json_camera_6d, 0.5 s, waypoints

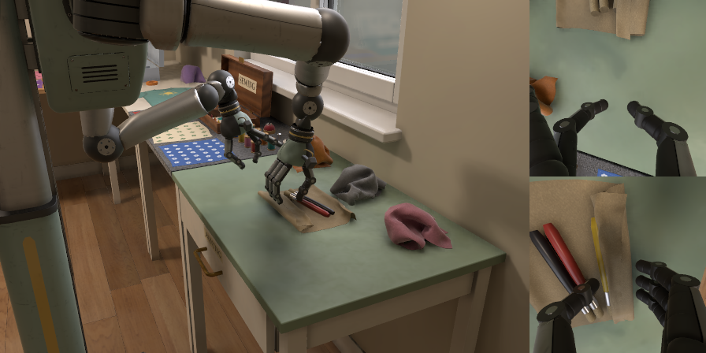R 60 46 1226, -18 93 31, -90 -3 -43, 49, tips 0 -35 145, 23 33 146, 0 32 147, -23 33 147. L -49 -46 1404, 31 89 33, -86 41 -30, 25, tips 0 22 145, 23 -103 129, 0 -21 147, -23 -103 129. Base. Camera 1327, -1 -92 -39
{"right": {"position": [0.060, 0.046, 1.226], "rotation": [0.391, 0.363, -0.846, -0.902, -0.031, -0.431], "gripper": 0.049, "thumb": [0.000, -0.035, 0.145], "index": [0.023, 0.033, 0.146], "middle": [0.000, 0.032, 0.147], "ring": [-0.023, 0.033, 0.147]}, "left": {"position": [-0.049, -0.046, 1.404], "rotation": [0.401, 0.189, -0.896, -0.862, 0.409, -0.299], "gripper": 0.025, "thumb": [0.000, 0.022, 0.145], "index": [0.023, -0.103, 0.129], "middle": [0.000, -0.021, 0.147], "ring": [-0.023, -0.103, 0.129]}, "base": [0.000, 0.000, 0.000]}

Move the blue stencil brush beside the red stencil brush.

{"right": {"position": [0.061, 0.052, 1.228], "rotation": [0.391, 0.363, -0.846, -0.903, -0.028, -0.429], "gripper": 0.050, "thumb": [0.000, -0.035, 0.145], "index": [0.023, 0.033, 0.146], "middle": [0.000, 0.033, 0.147], "ring": [-0.023, 0.033, 0.147]}, "left": {"position": [-0.049, -0.046, 1.403], "rotation": [0.401, 0.189, -0.896, -0.862, 0.409, -0.299], "gripper": 0.026, "thumb": [0.000, 0.022, 0.145], "index": [0.023, -0.102, 0.129], "middle": [0.000, -0.021, 0.147], "ring": [-0.023, -0.103, 0.128]}, "base": [0.000, 0.000, 0.000]}
